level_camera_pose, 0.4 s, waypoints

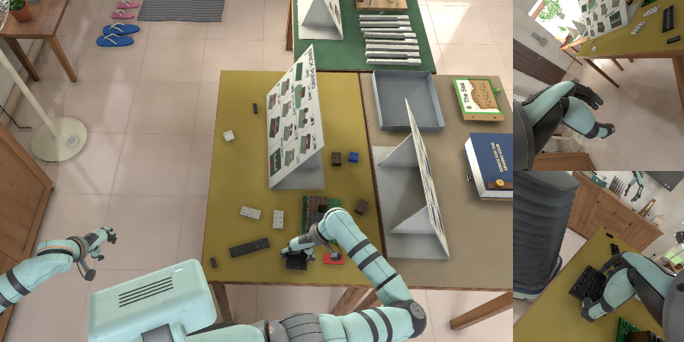R 124 1205 411, -3 97 -26, -99 0 11, 35, tips 13 7 96, 13 72 97, 5 37 57. L -419 1096 406, 0 100 0, -38 0 -92, 39, tips 12 -13 104, 18 -65 105, 3 -65 105. Base. Camera 2014, 0 86 52, 100 0 0
R531801353497597474401500511035t500500500i500500500m500500500 L395774351500600500462500408039t500500500i500500500m500500500 B500500500

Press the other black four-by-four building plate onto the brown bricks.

R536788365497597475401500512020t500508499i501491499m500500498 L395774352500600500462500408039i500499500m500499500 B500501499
